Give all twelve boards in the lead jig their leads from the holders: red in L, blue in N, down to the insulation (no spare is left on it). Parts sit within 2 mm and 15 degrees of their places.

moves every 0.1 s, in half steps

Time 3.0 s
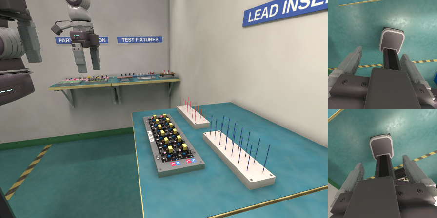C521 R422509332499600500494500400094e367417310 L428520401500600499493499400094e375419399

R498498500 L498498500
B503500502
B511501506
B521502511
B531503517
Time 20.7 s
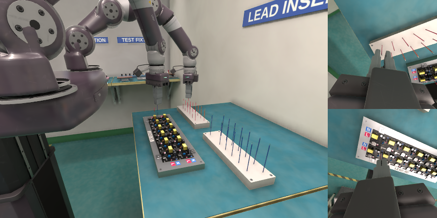C521 R489559412499600499572500430000e470447374 L531565457500600500467500406012e484461439

R498506499 L500524500
L499514497
hold
hold
hold
hold
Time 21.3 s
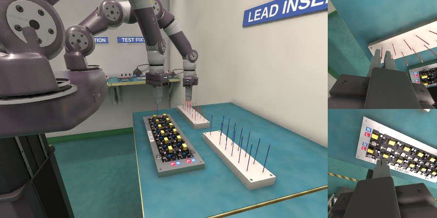C521 R489559412499600499572500430000e470447375 L531569457500600500467500406012e485464439

R499508497
hold
R499510497
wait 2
R499504497
R499498497
hold
R497496496
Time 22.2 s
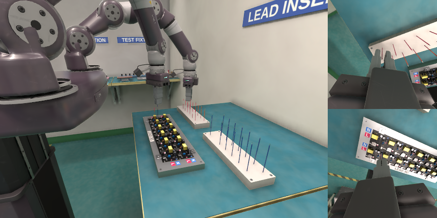C521 R490559412499600499572500430000e469447374 L531569458500600500467500406012e485464439

hold
hold
R498500499
R500500500
hold
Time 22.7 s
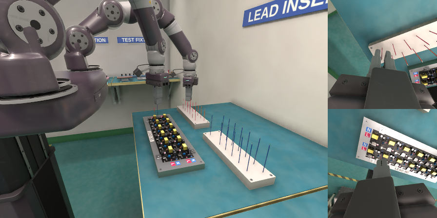C521 R490559412500600500572500431000e469447374 L531569458500600500467500406012e485464439

hold
hold
hold
R499496497
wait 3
R500506500
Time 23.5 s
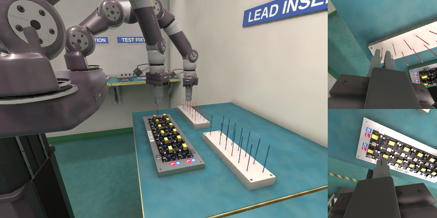C521 R490559412500600500572500430000e469446374 L531569458500600500467500406012e485464439

R500512500
hold
R497502496
hold
hold
R497502496500500500512 L498498499500498500488
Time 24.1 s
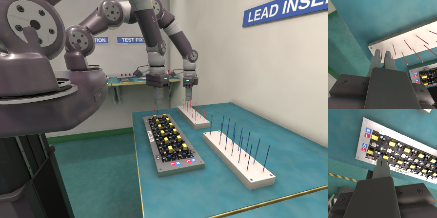C521 R490560413500600500572500430000e470448375 L531569457500600500467500406012e485464439

hold
hold
hold
R499494497 L499494497
R499478497 L499478497
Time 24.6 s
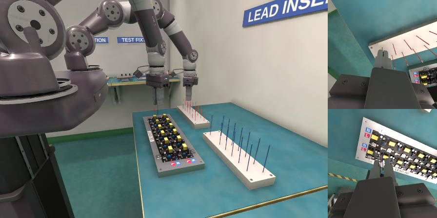C521 R490560412500600499572500430012e470448375 L531568458500600500468499405000e484463439

R499458497 L499458497
R503434495 L496434494
R511422488 L489420486
R529440474 L476430468
R549470462 L463450450
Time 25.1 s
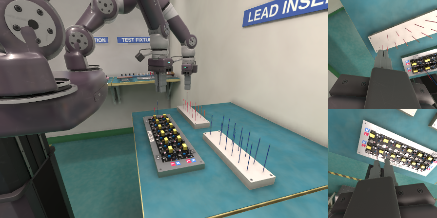C521 R494544409500600500572500431012e468438367 L527551453500600500468500405000e479451436

R569496452 L451472432
R580512444 L444488422
R581520443 L439494417
R581520443 L437494416
R582520441 L436494415
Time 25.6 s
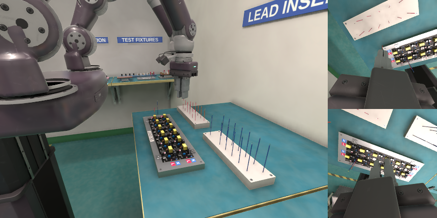C521 R517548395499600500572501430012e480441361 L512548432500600500468501405000e470439424

R582520441 L437494416
R582520441 L440500420
R583520444 L445510427
R583520444 L460536446
R578520444 L474560467
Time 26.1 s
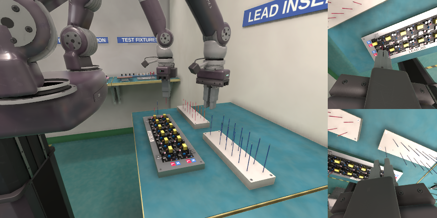C521 R539554380498600500572501430012e494449354 L499553415500600501468501405000e464435414

R572518452 L486560484
R559514460499500497500 L494544495
R539510473 L495530497
R523504482 L494518499
R509500491 L496506498
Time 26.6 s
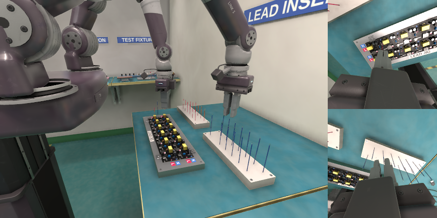C521 R552557372499600500572501430012e502456349 L498563414499600500468500405000e471442413

R502500496 L498502499
R498500499
hold
hold
hold
R497498501
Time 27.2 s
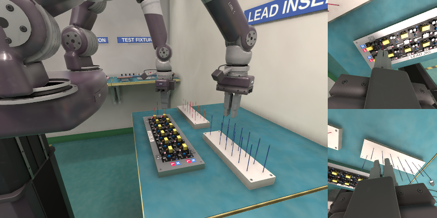C521 R552557372499600500572500430012e503456349 L498564413499600500468500405000e471442413

R496498503
hold
hold
hold
R498512499 L500502500
R500524500 L503508499
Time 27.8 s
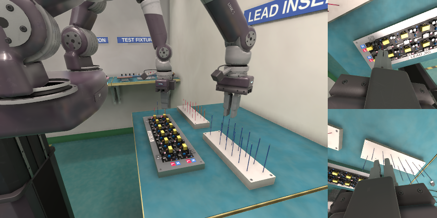C521 R552558372500600500572500430012e503457349 L498564414499600500468500405000e472443413

R500528500 L501508498
R498524499 L498504499
R498512499
L496500498
hold
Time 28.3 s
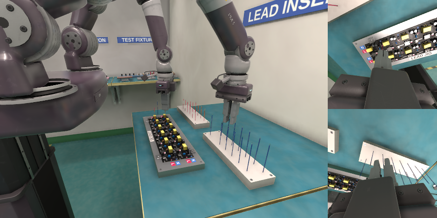C521 R552563372499600500572500430012e504460350 L498565413499600500468500405000e472444413

hold
R498500499500500500488 L498500499500502500512
hold
hold
hold
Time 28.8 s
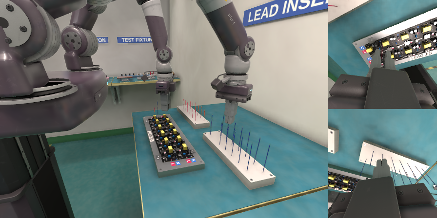C521 R552564372499600500572500430000e504461350 L498566413500600500467500406012e473444413

R496496498 L497496501
R496478498 L497484501
R498458499 L498472499
R495434502 L496456498
R488418505 L497444501
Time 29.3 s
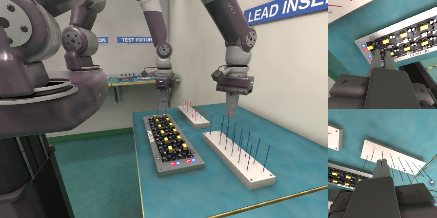C521 R552555372500600500572500430000e502455349 L498560413500600500467500406012e469440413

R476422517 L503438508
R463438533 L511438517
R445468550 L521456533
R430492563 L530478547
R425502567 L534502556
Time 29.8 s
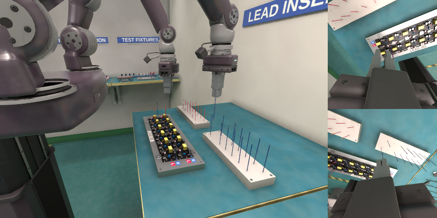C521 R542543381500600500572500430000e492445353 L502547419500600500467500406012e463433417

R422502568 L537518559
R423502566 L538528558
R422502565 L536530557
R422502565 L536530557
R422502564 L536530557
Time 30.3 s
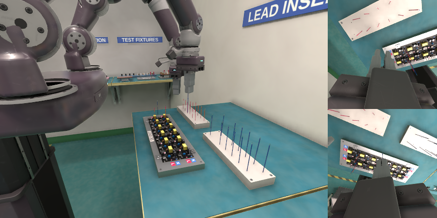C521 R519544401500600499572499430000e481442362 L514554437499600499467499406012e472442426

R424504565 L533530553
R428510562 L532528548
R442530547 L526522538
R459550531 L519516528
R479552514 L515510519
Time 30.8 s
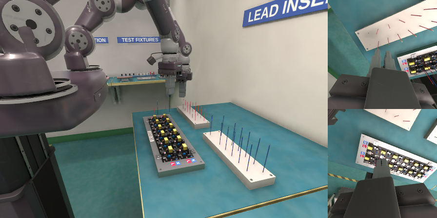C521 R502550415500600499572499430000e474446372 L522561449499600499467499406012e479452434

R494542504 L510508512
R498530499 L504504505
R497520496 L500498500
R497508496
hold
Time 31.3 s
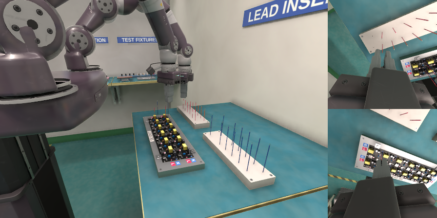C521 R501558416500600499572500430000e475451375 L523562451500600500467500406012e480454435

hold
hold
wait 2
R498498495
L498498495
hold
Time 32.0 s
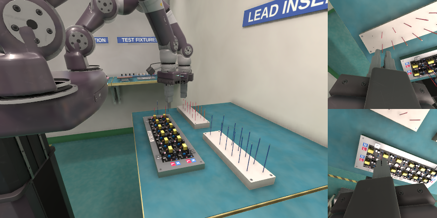C521 R501558416500600499572500430000e475451375 L523562451500600500467500406012e480454435

R499500497
hold
R499498497
hold
hold
R496496498
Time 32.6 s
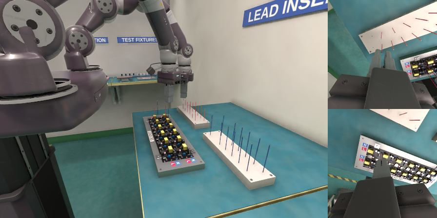C521 R502558416500600499572500430000e475451375 L523562451500600500467500406012e480454435

hold
hold
hold
R500506500 L499510497
R500512500 L499524497
R499510497 L499528497
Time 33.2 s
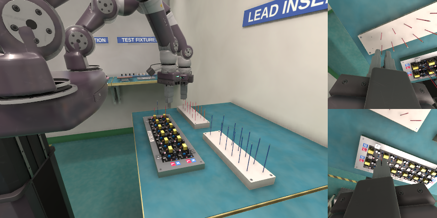C521 R502559416500600499572500431000e476452375 L523565451500600500467500406012e481456435

L496524498
L496512498
L497502496
hold
hold
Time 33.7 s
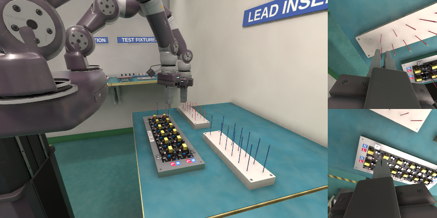C521 R502560416500600500572500430000e476452375 L523569451500600500467500406012e482458436

R497500496
R497502496
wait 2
R497502496500500500512 L498498499500500500488
hold
L499498497
hold
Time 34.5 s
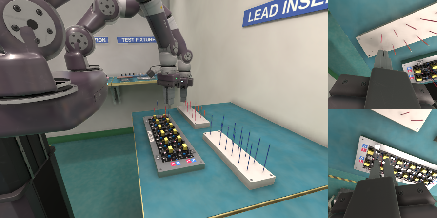C521 R501561416500600499572500431012e476452375 L523569451500600500467500406000e482458436

R499486497
R499466497
R501444494 L500486496
R505424489 L500466496
R517432475 L497440492
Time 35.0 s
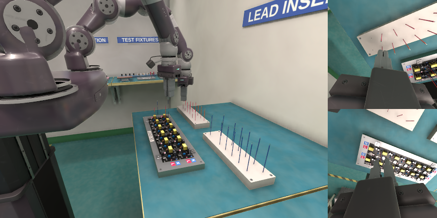C521 R502549415500600500572500431012e474445371 L523566451499600500467500406000e481456435

R533462454 L494418481
R549488435 L489414461
R559510425 L480430434
R563520420 L470452413
R564524418 L463472400
